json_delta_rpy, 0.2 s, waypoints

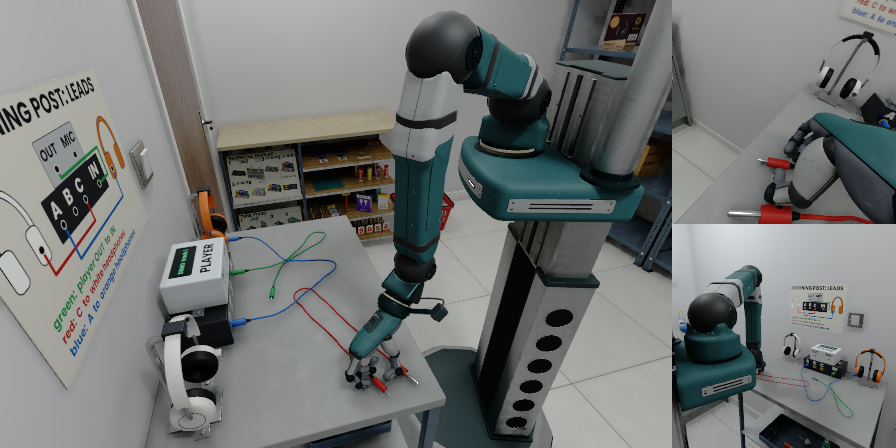R 347 386 3, -15 33 -93, 92 40 -1, 14, tips 17 26 106, 17 67 107, 7 43 74. Base. Camera 362 788 594, 10 -85 -51, -99 -9 -4

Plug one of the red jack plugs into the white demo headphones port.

{"arm": {"position": {"x": -0.3, "y": 0.0, "z": -4.9}, "rotation": {"roll": 0.0, "pitch": -0.1, "yaw": -0.1}, "grip": 0.12, "thumb": {"thumb_x": 0.0, "thumb_y": 2.0, "thumb_z": 0.0}, "index": {"index_x": 0.0, "index_y": -4.9, "index_z": 0.0}, "middle": {"middle_x": 0.0, "middle_y": 0.5, "middle_z": -0.1}}, "base": {"forward": 0.1, "left": 0.0, "turn_left": 0.0}}
